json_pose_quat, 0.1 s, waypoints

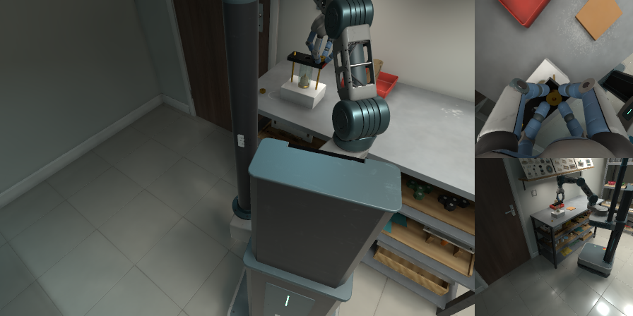R 585 85 1066, 0 0 -100, -95 32 0, 30, tips 0 -25 156, 25 0 156, 0 25 156, -24 0 156. Base. Camera -452 12 1564, 63 28 -73, 36 -93 -5
{"arm": {"position": [0.585, 0.085, 1.066], "rotation": [0.001, -0.585, 0.811, 0.001], "gripper": 0.030, "thumb": [0.000, -0.025, 0.156], "index": [0.025, 0.000, 0.156], "middle": [0.000, 0.025, 0.156], "ring": [-0.024, 0.000, 0.156]}, "base": [0.000, 0.000, 0.000]}

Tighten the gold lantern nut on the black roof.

{"arm": {"position": [0.586, 0.084, 1.067], "rotation": [0.001, -0.608, 0.794, 0.001], "gripper": 0.034, "thumb": [0.000, -0.027, 0.157], "index": [0.027, 0.000, 0.157], "middle": [0.000, 0.027, 0.157], "ring": [-0.027, 0.000, 0.157]}}
